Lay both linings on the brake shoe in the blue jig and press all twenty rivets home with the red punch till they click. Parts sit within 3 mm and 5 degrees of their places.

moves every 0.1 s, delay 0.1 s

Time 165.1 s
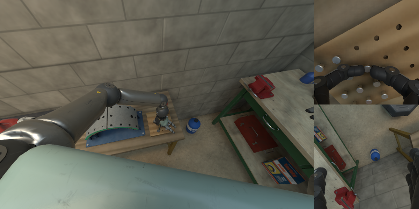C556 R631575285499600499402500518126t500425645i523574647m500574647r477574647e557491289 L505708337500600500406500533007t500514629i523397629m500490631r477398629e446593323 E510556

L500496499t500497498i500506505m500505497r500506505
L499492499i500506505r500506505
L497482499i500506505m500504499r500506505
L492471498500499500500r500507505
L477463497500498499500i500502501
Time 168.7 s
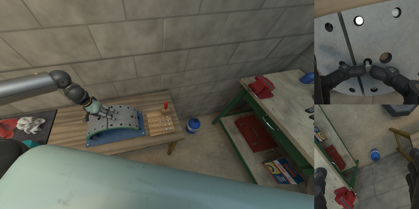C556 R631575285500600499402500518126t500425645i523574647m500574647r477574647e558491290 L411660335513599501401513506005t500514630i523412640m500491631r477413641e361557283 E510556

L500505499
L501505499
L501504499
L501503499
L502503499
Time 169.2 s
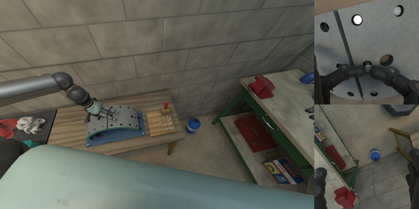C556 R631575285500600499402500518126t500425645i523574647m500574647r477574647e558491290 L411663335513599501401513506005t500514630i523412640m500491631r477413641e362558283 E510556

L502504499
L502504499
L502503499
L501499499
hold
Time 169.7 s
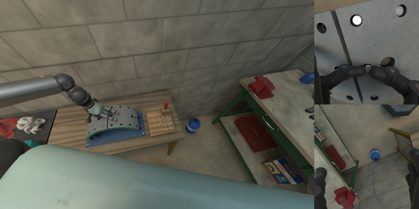C556 R631575285500600499402500518126t500425645i523574647m500574647r477574647e558491290 L411665336513599501401513506005t500514629i523412640m500491631r477413641e362559284 E510556

hold
hold
hold
hold
Lt500497498i500497498m500503499
L501500499t500499500i500499499m500501500
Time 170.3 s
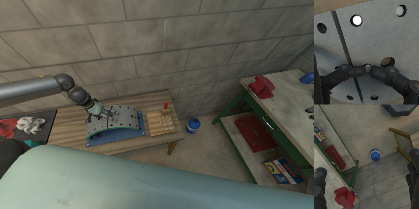C556 R631575285500600499402500518126t500425645i523574647m500574647r477574647e558491290 L411665335513599501401513506005t500514629i523412641m500491631r477413641e362559284 E510556

Lt500501500i500499500m500499500
hold
Lt500502500m500499500
L501500499t500502500i500499500m500498500
Lt500505501i500502501m500496500
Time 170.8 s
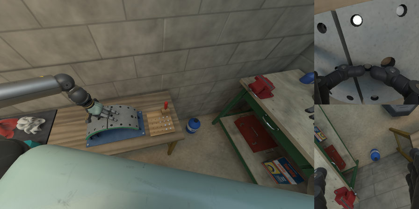C556 R631575285500600499402500518126t500425645i523574647m500574647r477574647e558491290 L412665335513599501401513506007t500514629i523411640m500490631r477413641e362559284 E510556

Lt500509501i500495497m500491500r500494496
L500497498t500514501i500490493m500488500r500490493
L501493499t500517501i500490493m500488500r500489492
L506485501t500515500i500488491m500488500r500491493
L515480504t500509501m500491500r500494495
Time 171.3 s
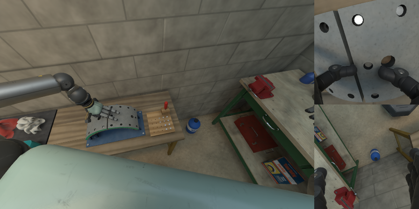C556 R631575285500600499402500518126t500425645i523574647m500574647r477574647e558491290 L413662336513599501401513506037t500530629i523405635m500475631r477402633e362558284 E510556

L534487511500500502500t500503501i500493494
L554497517500500503500t500499500i500496496r500498498
L563501520500500503500i500497497
L564501521500500503500i500497497e542509552
L563500521500500502500i500497498r500497497
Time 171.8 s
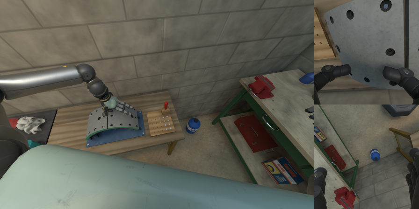C556 R631575285500600499402500518126t500425645i523574647m500574647r477574647e558491289 L439660345509600501401509506045t500532629i523401632m500470631r477400631e377563305 E510556

L562500519500500502500
L562500518500500502500i500497497
L562500519500500502500e562499539
L562502521500500503500i500499499e566495534
L562503521501500503500e568498527
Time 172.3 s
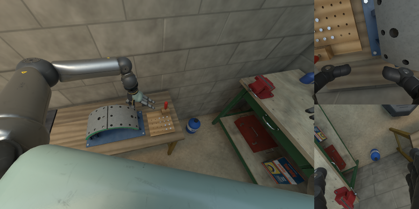C556 R631575285500600499402500518126t500425645i523574647m500574647r477574647e558491289 L473661357505600500400505506045t500532629i523398629m500470631r477400631e409564327 E510556

L562505520501500502500
L562506520501500502500
L561509520500500502500
L558510519
L545509515501500501500
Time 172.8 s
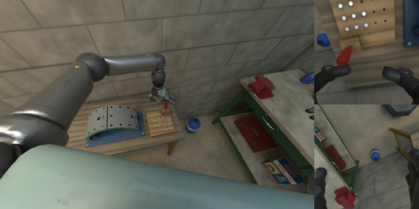C556 R631575285500600499402500518126t500425645i523574647m500574647r477574647e557491289 L506666368501600499400501505045t500532629i523397629m500470631r477400631e448567332 E510556

L530507509
L514504504
hold
hold
hold
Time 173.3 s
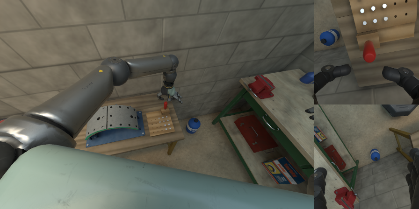C556 R631575285499600499402500518126t500425645i523574647m500574647r477574647e557491289 L514668370500600500400500505045t500532629i523397629m500470631r477400631e460569330 E510556

hold
hold
L499500498
L498500498
hold
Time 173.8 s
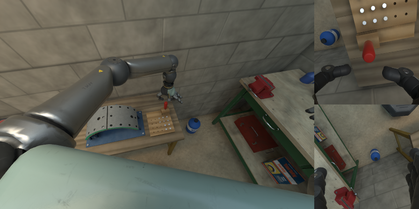C556 R631575285499600499402499518126t500425645i523574647m500574647r477574647e557491289 L514669370500600500400500505045t500532629i523397629m500470631r477400631e460569330 E510556

hold
L497508499t500495500m500504500r500498498
L497517500499500501500t500493500m500505500
L497526500m500505500
L498531500m500505500
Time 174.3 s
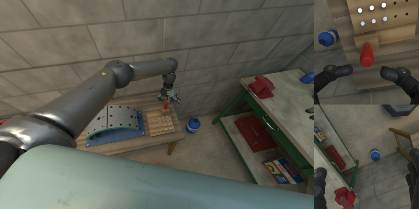C556 R631575285499600499402500518126t500425645i523574647m500574647r477574647e557491289 L514676371499600499400499505035t500527629i523397629m500474631r477400632e464573328 E510556

L498538499t500497500m500505500
L499541499m500505500
L498536498t500497500m500505500e539525473
L499525499t500497500m500505500e534521473
L500514500502500499500t500496499m500505500e521516481
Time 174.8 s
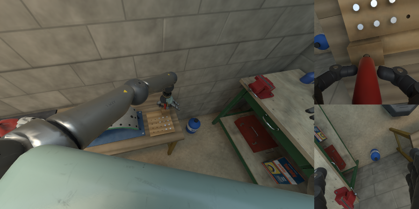C556 R631575285499600499402500518126t500425645i523574647m500574647r477574647e557491289 L513696370499600498400499505025t500523630i523397629m500481631r477400632e480585316 E510556

L500509498t500496499m500505500e507510491
L496506498500500500500t500501500m500501500e499503499
Lt500500499i500501501m500503498r500498498e499501500
Lt500498498i500506505m500506496r500501500
Lt500496498m500508496r500504503
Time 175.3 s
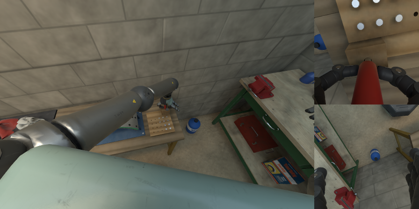C556 R631575285499600499402500518126t500425645i523574647m500574647r477574647e557491289 L514699371500600499400500505021t500522629i523399630m500484630r477402633e482587314 E510556

Lt500496498i500506505r500505504
Lt500495498i500506505m500509496r500504503
Li500507505r500503502
Li500507505
Li500507504r500501500
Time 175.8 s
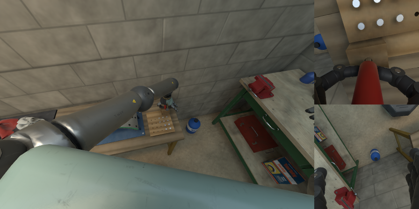C556 R631575285499600499402499518126t500425645i523574647m500574647r477574647e557491289 L514699371500600499400500505018t500521628i523409638m500485630r477412641e482587314 E510556

Li500507504
L497498497i500506504
L496490496i500506503
L495480495t500496499m500507497
L495466496t500497499i500502501
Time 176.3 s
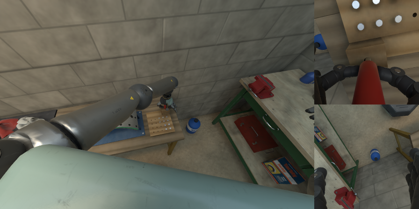C556 R631575285499600499402499518126t500425645i523574647m500574647r477574647e557491289 L513695370499600499400499505019t500521629i523419644m500485630r477416643e476584318 E510556

L492460496t500498499i500501500m500504498r500494496
L478470492500500498500i500498499m500505498r500493495
L465481488500500496500t500497499e432496516
L456486488500500494500t500496498i500500499m500506497r500495497e426503508
L449483489500500493500i500502501m500507497r500496497e421496501
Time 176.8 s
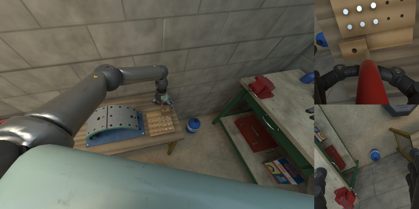C556 R631575285499600499402499518126t500425645i523574647m500574647r477574647e557491289 L500681368505600501400505505018t500521629i523418643m500485630r477414642e442576330 E510556

L443479487501500492500t500495498i500503501m500508497r500497498
L441475486501500491500t500495497
L441474485501500492500t500494497i500502501m500509496r500503501
L442473487501501492500t500493497r500503502
L442472487501500492500i500501501r500503502
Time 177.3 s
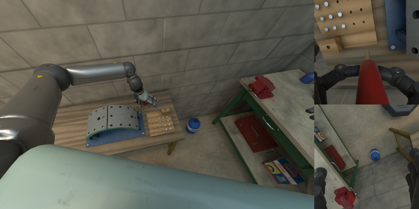C556 R631575285499600499402500518126t500425645i523574647m500574647r477574647e558491289 L470667362520598504402519506017t500521629i523421644m500486630r477413641e399570321 E510556

L444472487501500492500r500504502
L444473488501500493500r500501501e449480461
L443474488501500493500
L442475488501500492500i500501500r500501500
L440477488501500491500r500498498
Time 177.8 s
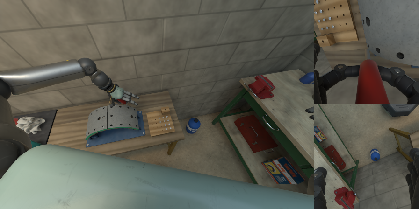C556 R631575285499600499402500518126t500425645i523574647m500574647r477574647e558491289 L439653356533594507406533506017t500521629i523422645m500486630r477415643e370560298 E510556

L440480488501500492500
L440485487501500492500r500502501
L438490487502500492500
L439497488502500492500r500506503
L438503488502500492500
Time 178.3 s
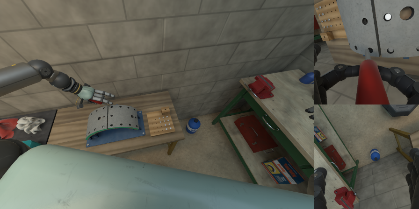C556 R631575285500600499402500518126t500425645i523574647m500574647r477574647e558491290 L405646350548587510412547508017t500521629i523423645m500486630r477418643e358555275 E510556

L440512488502500492500
L441519488502500492500r500503501
L445525488502500493500
L452528490502500494500
L469525493501500496500
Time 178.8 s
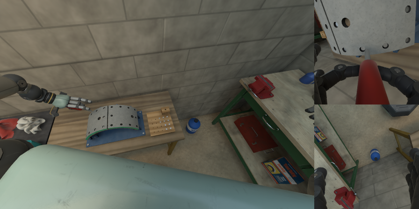C556 R632575285500600499402500518126t500425645i523574647m500574647r477574647e559491290 L375657344560579512420559510017t500521629i523423645m500486630r477422645e359558275 E510556

L486517496
L496507498500499500500
L500501498
hold
hold
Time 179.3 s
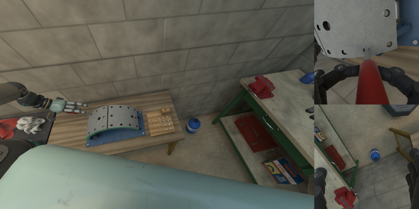C556 R632575285499600499402500518126t500425645i523574647m500574647r477574647e559491290 L371662343562578513421561509017t500521629i523423645m500486630r477422645e360560278 E510556

hold
hold
L502498500
L503498500
hold
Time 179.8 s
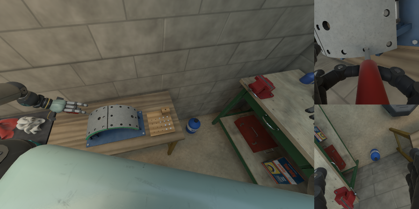C556 R632575285500600499402500518126t500425645i523574647m500574647r477574647e559491289 L371662344561578513421561509017t500521629i523423645m500486630r477422645e360560278 E510556

hold
hold
hold
L503499502498502501500
L505499504496503503500
L506501504
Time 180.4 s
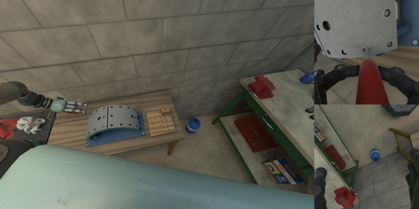C556 R632575285500600499402500518126t500425645i523574647m500574647r477574647e559491290 L372662345561579510421560509017t500521629i523423645m500486630r477422645e362561281 E510556

L505503501
L504502499
L504502498
L506504498
L508507499
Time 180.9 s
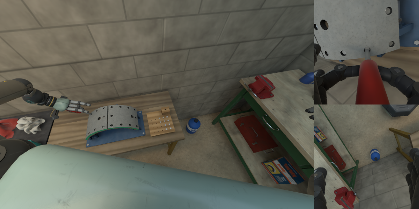C556 R632575285500600499402500518126t500425645i523574647m500574647r477574647e559491290 L374665345560580508420559509017t500521629i523423645m500486630r477422645e362562282 E510556

L511509499e501501503
L513510497
L514509497
L511508498
L505502499
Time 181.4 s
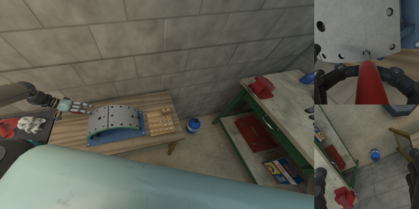C556 R632575285500600500402500518126t500425645i523574647m500574647r477574647e559492291 L376667346559580510420559509016t500519628i523423645m500486630r477422645e362562282 E510556

L499495499
L495490499499501500500
L493486498
L501484498499500504500
L513482500498500508500t500495499m500507497
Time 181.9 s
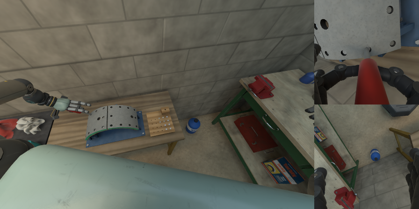C556 R632575285499600499402500518126t500425645i523574647m500574647r477574647e558491289 L373663345559580508419558509008t500517627i523423645m500491628r477422645e361560280 E510556

L527480503497500511500m500504499
L533478506497500513500t500497500m500503500
L522485504498501509500t500500502i500475484m500497504r500475484
L508494501t500498502m500500504
L501500500500500500500t500496501
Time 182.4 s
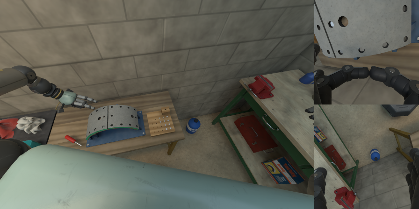C556 R632575285499600499402500518126t500425645i523574647m500574647r477574647e558492290 L384654348544590504410544507001t500513628i523410639m500495629r477409638e359556278 E510556

L499500499t500495501
Lt500495500i500497498
Lt500495500
Lt500498499i500502502m500504498r500501501
Lt500499498i500504503r500504503
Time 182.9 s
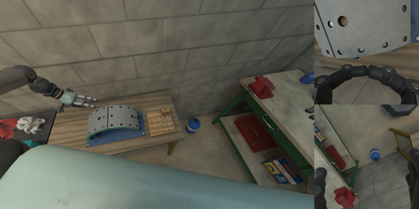C556 R632575285500600499402500518126t500425645i523574647m500574647r477574647e559491290 L384655348544589504411544507000t500509630i523397629m500494631r477398629e360556278 E510556

Lt500499498i500505504r500505504
Li500505504r500505504
Li500506505m500504498r500506505
Li500506505r500506505
Li500504503r500504503
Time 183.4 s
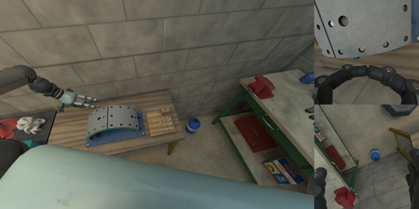C556 R632575285500600499402500518126t500425645i523574647m500574647r477574647e558491290 L384655348544589504411544507000t500509629i523405635m500495631r477405635e359556278 E510556

Lt500499499i500501501m500503498r500501500
Li500499499r500499499
Li500499499r500501500
Li500498498r500502501
Li500496497
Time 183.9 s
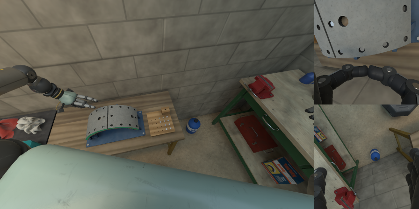C556 R632575285500600499402500518126t500425645i523574647m500574647r477574647e558491290 L384655348544589504411544507000t500510629i523409638m500496631r477408637e359556278 E510556

hold
hold
L501499499500501501500m500502498
L501498503501507503500t500502499i500497497m500499499r500499499
L502497509503514505500t500511501i500496497m500487501r500494496
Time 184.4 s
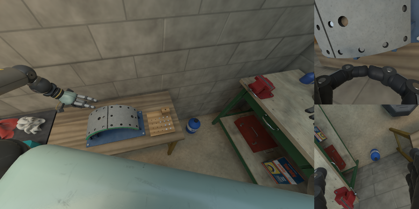C556 R632575285500600499402500518126t500425645i523574647m500574647r477574647e558491290 L384655348544590504410543509000t500510629i523406636m500495630r477409638e360556279 E510556

R501500499 L503497514505521509500t500520502m500476501r500491494
L504497517506526511500t500521501i500495496m500476501r500492494
L504497518506528512500t500515500i500496496r500494495
L503497518506529513500i500496496m500493499
L503497518506529513500
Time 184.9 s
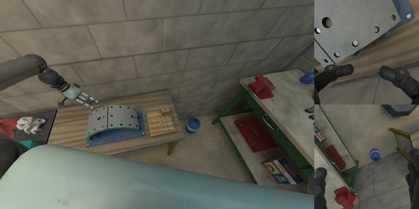C556 R631575285500600499402500518126t500425645i523574647m500574647r477574647e558491289 L384654357527596496418525551042t500530630i523403634m500470631r477399631e367557292 E510556

L504497518506529512500t500501499i500494495
L504497518506529512500
L503497516506528512500
L503497512505522509500t500500501
L502498508504515506500
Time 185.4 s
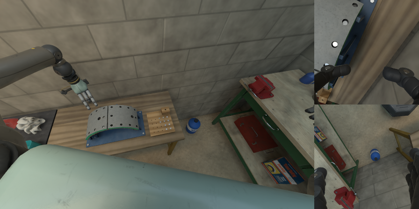C556 R631575285500600499402500518126t500425645i523574647m500574647r477574647e558491289 L385653367504600498454504589045t500532628i523398630m500469631r477398630e372556301 E510556

L502498504502508504500
hold
hold
hold
hold
L500499498
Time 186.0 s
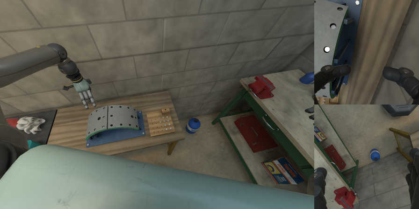C556 R631575285500600499402500518126t500425645i523574647m500574647r477574647e558491289 L385653369500600500463500593046t500533629i523397629m500469631r477398630e373556301 E510556

L500499497
hold
hold
hold
L492496488
L482494476499499501500
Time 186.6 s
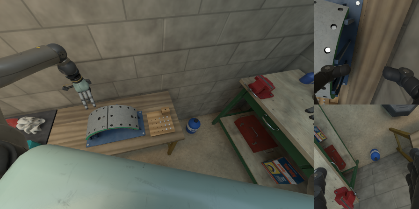C556 R631575285500600499402500518126t500425645i523574647m500574647r477574647e558491289 L385653368500600500463500593046t500533629i523397629m500469631r477398630e371556299 E510556

L471492463499499502500
L465490456499499502500
L462489453499499502500
L462489452499499502500
L462490452499498503500
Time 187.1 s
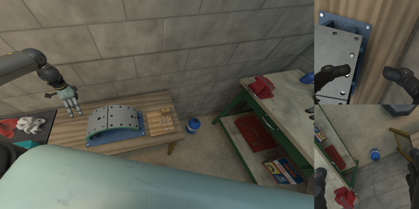C556 R631575285500600499402500518126t500425645i523574647m500574647r477574647e558491290 L367648347496600498461500592046t500533629i523397629m500469631r477398630e359553278 E510556

L463491452498498503500
L464492451498499503500
L466494449499499503500
L469496446499498502500
Re500500500 L471496444499498502500e498485456
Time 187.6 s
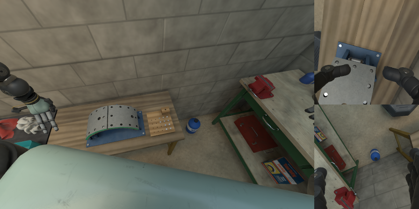C556 R632575285500600499402500518126t500425645i523574647m500574647r477574647e558491290 L347644320491599496459500591046t500533629i523397629m500469631r477398630e354550252 E510556

L473498443498499503500e501475460
L475499443498499503500e504471464
L477500443499499503500
L478500443499499503500
L478501443499498503500
